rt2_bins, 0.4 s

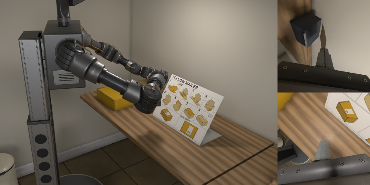R 496 -65 131, 9 41 -91, 98 -22 0, 0. L 752 235 170, 92 -20 -34, 37 16 91, 0. Base. Camera 88 -1452 887, 22 89 -41, 97 -22 3

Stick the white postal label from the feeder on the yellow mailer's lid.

0 128 129 128 128 128 128 255 128 129 128 128 128 128 255 128 128 150
